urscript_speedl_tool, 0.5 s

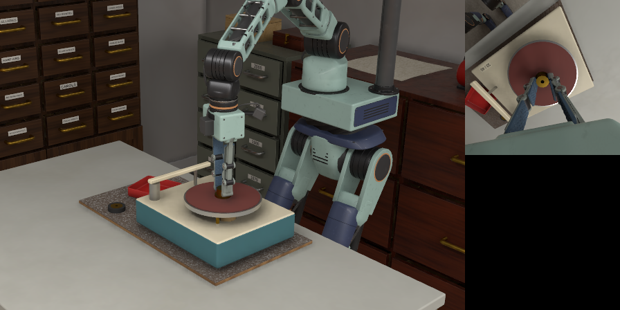R -8 685 1591, 1 100 1, 44 0 -90, 29. Base. Camera 828, 1 36 93, 100 -2 0

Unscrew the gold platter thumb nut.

speedl(in_tool([-0.001, 0.000, -0.001, 0.00, -0.01, -2.09]), a=5)
rq_move(224)
set_base([0.000, 0.000, 0.000])
